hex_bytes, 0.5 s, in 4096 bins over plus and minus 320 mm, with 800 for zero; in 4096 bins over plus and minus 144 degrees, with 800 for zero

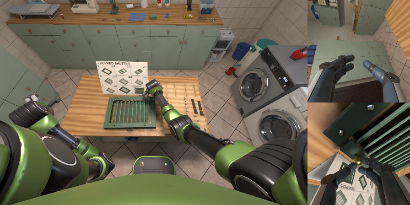R -72 844 550, -44 90 3, -46 -20 -86, 5, tips 0 -13 145, 12 13 147, -12 5 145. L -582 509 302, -71 26 66, 16 96 -21, 20, tips 0 19 146, 12 -18 147, -12 -18 147. Base. Camera 931, 0 87 49, 100 0 0

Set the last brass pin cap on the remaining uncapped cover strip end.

8227ED83E800800800FFF800800800800800800800800800800800800800800800D77800800800800800800800800800800800800
